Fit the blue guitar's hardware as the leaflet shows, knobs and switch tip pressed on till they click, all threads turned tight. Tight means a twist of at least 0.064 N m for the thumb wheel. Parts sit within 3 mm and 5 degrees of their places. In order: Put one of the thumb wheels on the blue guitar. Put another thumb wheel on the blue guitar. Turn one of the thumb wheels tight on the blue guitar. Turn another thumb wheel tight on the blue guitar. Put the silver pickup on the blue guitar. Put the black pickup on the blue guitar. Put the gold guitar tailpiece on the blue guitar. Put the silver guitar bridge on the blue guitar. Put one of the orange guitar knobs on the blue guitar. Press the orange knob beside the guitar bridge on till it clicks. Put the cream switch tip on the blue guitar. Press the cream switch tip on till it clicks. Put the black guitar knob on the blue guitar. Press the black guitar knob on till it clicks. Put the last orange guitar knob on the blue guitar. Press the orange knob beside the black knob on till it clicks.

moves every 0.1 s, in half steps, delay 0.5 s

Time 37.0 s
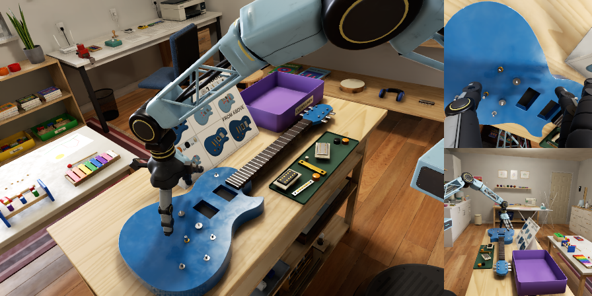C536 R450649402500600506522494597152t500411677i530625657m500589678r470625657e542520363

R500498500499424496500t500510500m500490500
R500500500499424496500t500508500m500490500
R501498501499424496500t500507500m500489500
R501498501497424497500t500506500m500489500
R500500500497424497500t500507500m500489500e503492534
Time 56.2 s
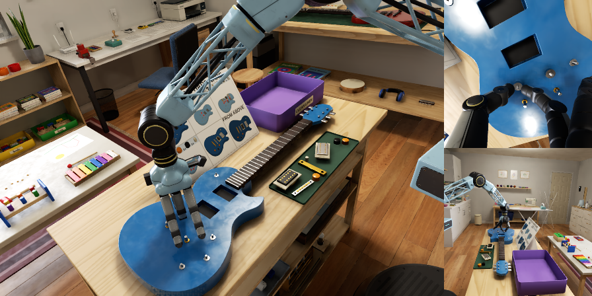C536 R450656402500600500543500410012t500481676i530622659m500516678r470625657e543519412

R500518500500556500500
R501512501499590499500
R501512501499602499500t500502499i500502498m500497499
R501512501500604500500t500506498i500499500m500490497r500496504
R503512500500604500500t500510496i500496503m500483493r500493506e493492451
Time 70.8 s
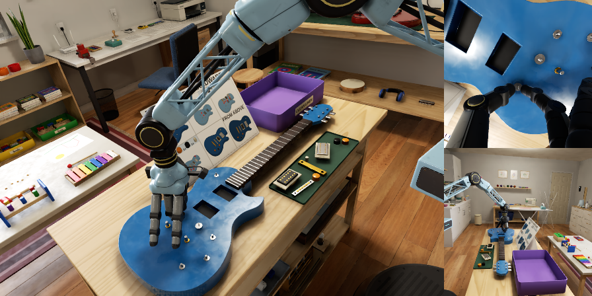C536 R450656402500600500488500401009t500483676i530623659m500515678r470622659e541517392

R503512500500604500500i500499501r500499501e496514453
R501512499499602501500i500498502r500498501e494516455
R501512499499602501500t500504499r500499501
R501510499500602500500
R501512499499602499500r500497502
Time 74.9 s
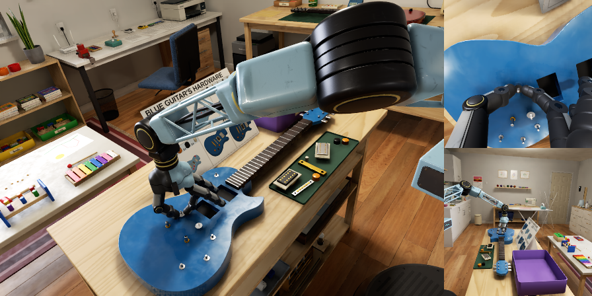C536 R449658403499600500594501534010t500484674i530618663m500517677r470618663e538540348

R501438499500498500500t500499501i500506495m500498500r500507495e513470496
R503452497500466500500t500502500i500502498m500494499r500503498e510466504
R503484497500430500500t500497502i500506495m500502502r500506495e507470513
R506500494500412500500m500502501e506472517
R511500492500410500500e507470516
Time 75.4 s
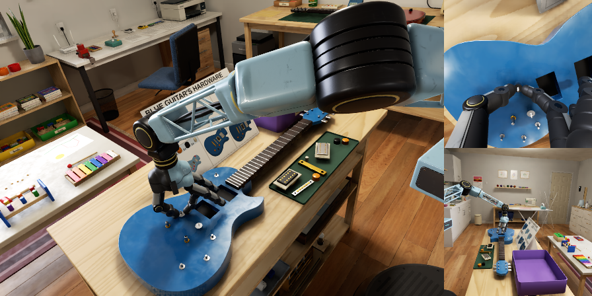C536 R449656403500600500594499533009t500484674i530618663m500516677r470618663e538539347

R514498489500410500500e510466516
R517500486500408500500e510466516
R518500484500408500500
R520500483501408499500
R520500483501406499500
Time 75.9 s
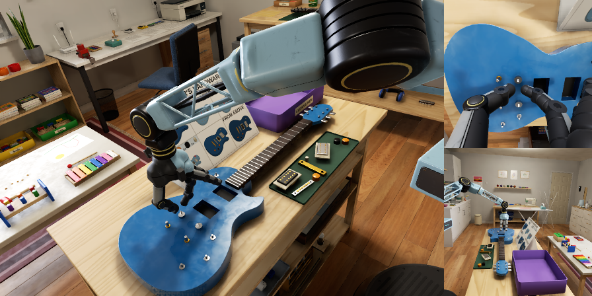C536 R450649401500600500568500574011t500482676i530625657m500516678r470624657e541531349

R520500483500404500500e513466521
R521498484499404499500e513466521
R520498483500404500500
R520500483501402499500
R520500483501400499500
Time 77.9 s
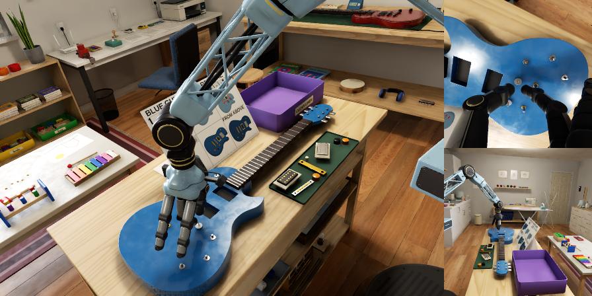C536 R463649390500600500469500405012t500481676i530625657m500516678r470625657e550504382

R501500499500410500500
R499498501500450500500
R500500500
hold
hold
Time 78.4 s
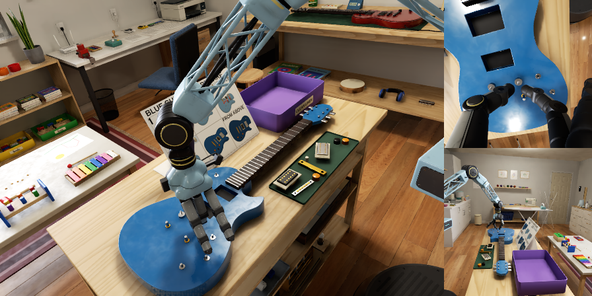C536 R463649390500600500560500420012t500481676i530625657m500516678r470625657e550504395

hold
hold
R501524501
R501548501
R501554501
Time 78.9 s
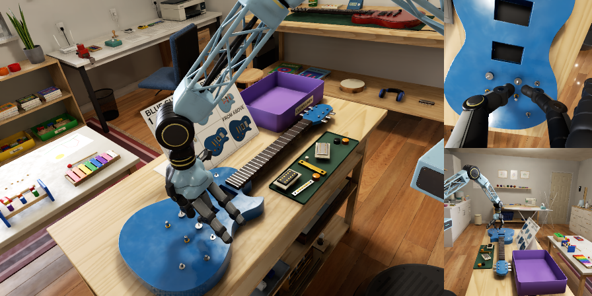C536 R463649390500600500582500443012t500481676i530625657m500516678r470625657e551504401

R500538500500506500500
R501518501500542500500e490508473
R501512501500580500500t500501500m500499500e494502455
R501508499500602500500t500505498i500498502m500491497r500498502e497500446
R503508500500606500500t500510496i500494505m500483493r500493506e497502446
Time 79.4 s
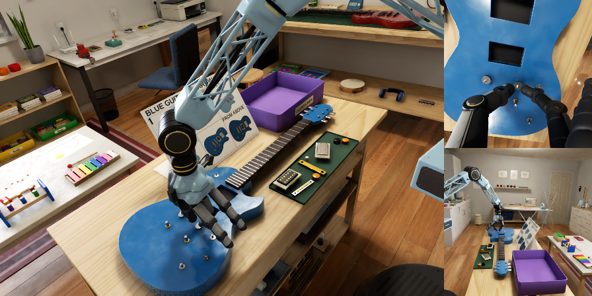C536 R463655390500600500582500442012t500481676i530625657m500516678r470625657e549507401

R503508500499608499500t500515494i500493506m500476490e496504448
R503508500499608499500t500516494i500493506m500475489r500493506e496504448
R503508500500606500500t500518492i500492506m500470486r500492506e496506448
R503508500500606500500i500492506r500492506e497508446
R503508500499606501500t500516494i500492506m500473488r500492506e497510446
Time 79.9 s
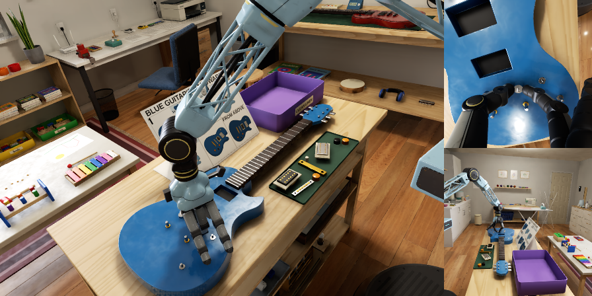C536 R463658390500600500538500407014t500481675i530624657m500518678r470624657e547509394

R503508500499606501500i500492505r500492505
R501508499499606499500
R500508500499608499500
R500508500500608500500t500515494i500495503m500474488r500496502e497518446
R501508499500606500500t500514495i500494503m500476490r500495503e499518445
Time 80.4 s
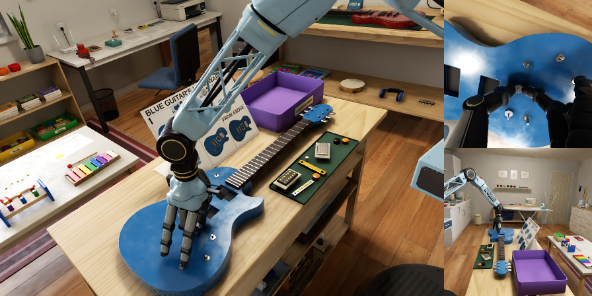C536 R463658390500600500446500416011t500483675i530612667m500517677r470612667e546509380

R500508500499602501500r500495503e499520448
R500508500499602501500r500496502
R500508500501602501500i500497501m500476489
R501508501501602501500t500513495i500496502m500477490
R500508500500600500500i500495502m500478491r500498501
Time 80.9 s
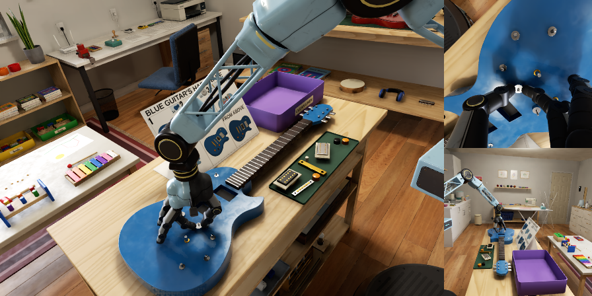C536 R464658390500600500400500495011t500483675i530604672m500518677r470604672e546512367

R501508501500600500500i500496502m500479491e499530456
R501508501500598500500t500512495e500532452
R500508500501598501500
R501508501501598501500e500536449
R501508501501596501500e500540449
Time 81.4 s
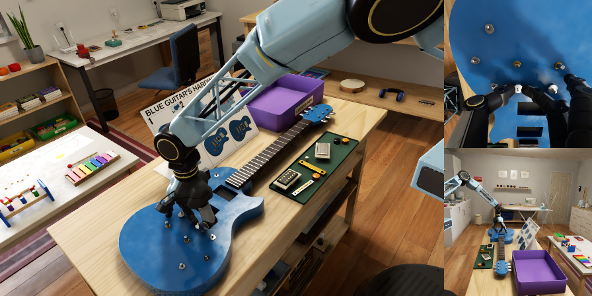C536 R464658390500600500434500575011t500483675i530598675m500517677r470599675e546516355

R501508501500594500500t500515494m500478490r500499500e499540456
R501508501500594500500
R501508501501594499500m500476489r500499500
R501508501501594499500t500516494r500498500e499538467
R501508501500592500500
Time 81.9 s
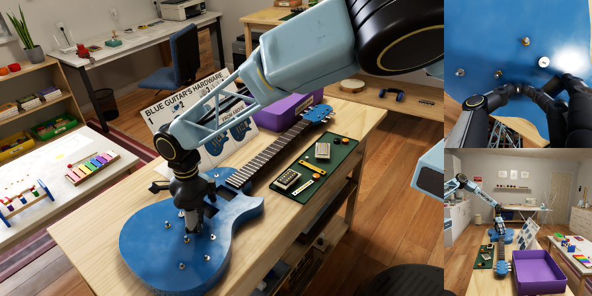C536 R463658390500600500516500599011t500482675i530594677m500517677r470597676e547523344

R501508501500590500500
R501508501501590499500e500534475
R500508503501590499500e499538473
R500508503501580499500e499544470
R500508503500548500500e499534479
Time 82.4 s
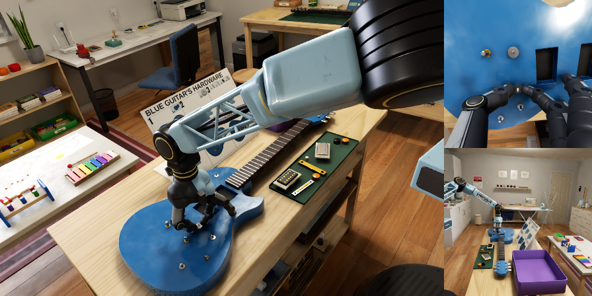C536 R463658390500600499584500555011t500482675i530594677m500517677r470595676e547531335

R501508501500518500500t500514495m500477490
hold
hold
R501504501t500513495m500479491
R501500501t500509497m500484494
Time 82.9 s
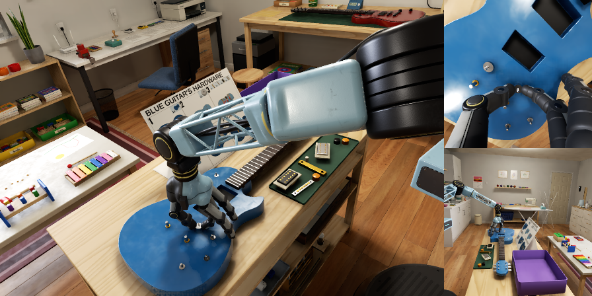C536 R463658390500600500599500484011t500483675i530594677m500517677r470594676e547539328

Rt500503499m500494498
R501500501t500500499m500501500
R501492501t500500499
R500484500500494500500
R501486499500464500500t500501500
R501494499501432499500t500499501i500510495r500510495e501478513
R501498499500414497500t500498501i500517491r500516491e500478517
R500498500500410500500t500498501i500523486r500521488
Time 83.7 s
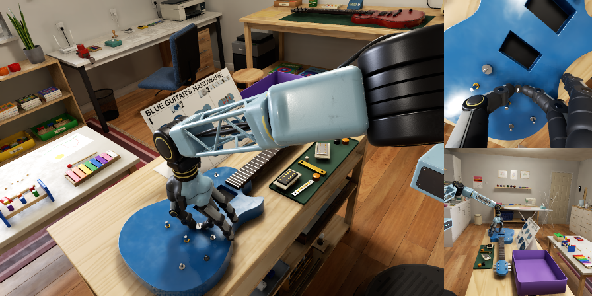C536 R463658390500600500598500481014t500481675i530594677m500518678r470594676e547540327

R501500501500410500500i500519487m500500501r500516490e499474521
R501500501500410500500i500512491r500511493
R503500500500410500500t500499500i500507494r500509493e500474523
R501498501500410500500i500504496r500507494
R501498501500410500500
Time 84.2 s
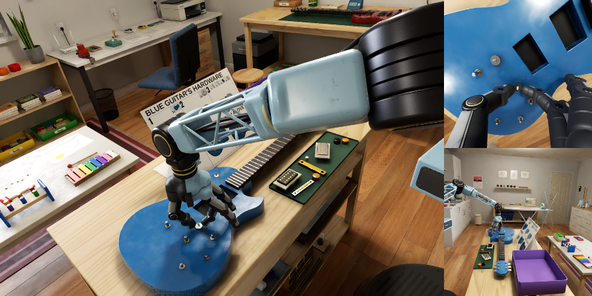C536 R463656390500600500598499521014t500481675i530603673m500518677r470602672e548536330

R500498500500408500500i500504496e499474530
R501500501500408500500
R500500500501406499500i500505496
R501498501501406499500i500505496e499474533
R501498501500406500500i500503497
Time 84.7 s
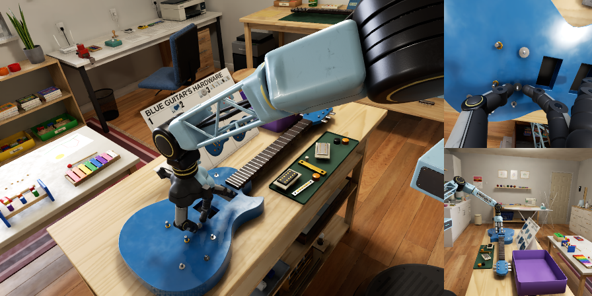C536 R463656390500600500551500586016t500480676i530622660m500519678r470622659e548529336

R500498500499404499500e499476538
R500500500500404500500i500501499
R501500501500404500500i500503497
R500498500500404500500i500502498m500498499e501476541
R501498501500404500500t500504499i500501499m500492497r500498502
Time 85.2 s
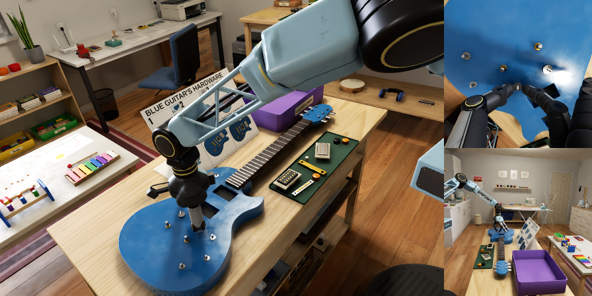C536 R463656390500600501470499595016t500479676i530624657m500518678r470624657e548522344

R500500500500404500500t500501500i500502498m500498500r500501500
R501500501501402499500t500504499i500502498m500494498r500499501e499484544
R500498503500400500500t500500501i500504496m500503501r500501499
R501500499500398500500e500486545
R501500501500400500500r500501499
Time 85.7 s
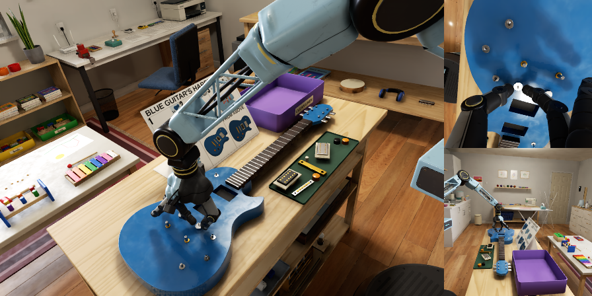C536 R464656390500600500408500538016t500479676i530622659m500518678r470624657e547515355

R500500500501398499500i500503497
R500498500501396499500e499490549
R500500500499396499500
R500500500499396499500i500503497e499494549
R500500503500394500500
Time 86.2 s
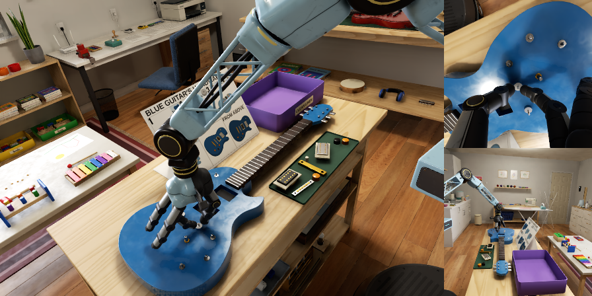C536 R463656390500600500413500451010t500481676i530621660m500515677r470624657e548510367

R500498500500394500500
R500498500500396500500i500503497
R500498500500396500500e500500548
R501500499500396500500i500503497
R501508499500420500500i500506494
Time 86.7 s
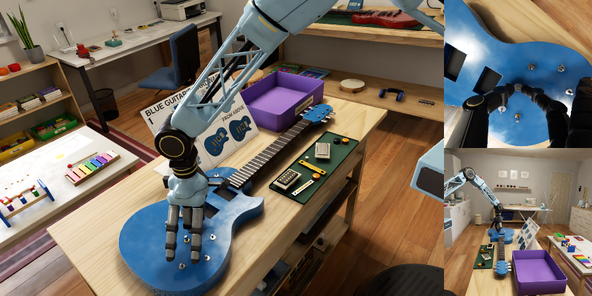C536 R463656390500600500488500401012t500481676i530620661m500516678r470624657e547508380

R500522503500462500500
R500524500499518499500e490514490
R500514500499568501500e493506462
R501512499500598500500m500496500
R503512500499608499500t500503499m500495498r500499501
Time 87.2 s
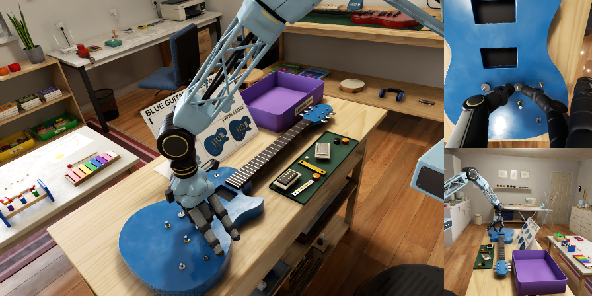C536 R463656390500600500574500433012t500481676i530618663m500517678r470625657e548507393

R503512500499610499500t500508497i500502498m500489496r500495505
R504512501499610499500t500511496i500498502m500484494r500493506e496510445
R503510500500608500500t500512496i500495504m500481493r500493506e496512442
R503510500500608500500t500514495i500494504m500478491r500492506e496512445
R503510500499608499500i500494504r500492506e497514446
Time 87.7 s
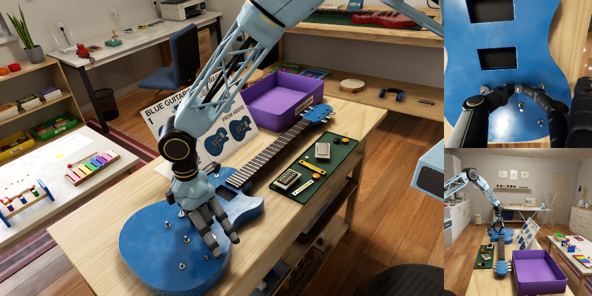C536 R463658390499600500558500419015t500481676i530619662m500519678r470625657e547508389

R503510500497608500500t500513495i500494504m500479491r500492506e497516446
R501510499500608500500t500511496i500492505m500480492r500492505
R501510499500608500500m500481493r500492505
R501510499500606500500t500510496i500495503m500483493r500493504
R501510499499604501500i500496502r500493504
